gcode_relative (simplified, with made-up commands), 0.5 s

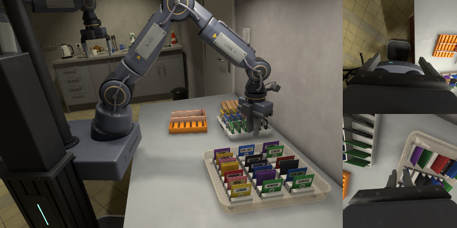R 77 -671 105, 0 0 -100, -81 -59 0, 18. L 377 -1 381, 0 0 -100, 0 -100 0, 110. Base. Camera -605 -508 500, 89 17 -41, 13 -99 -11

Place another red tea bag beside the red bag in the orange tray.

T1 G91 G1 X-89.4 Y-61.8 Z-1.9 A-0.2 B0.0 C-19.0 S17.6
T2 G91 G1 X-0.4 Y0.0 Z0.1
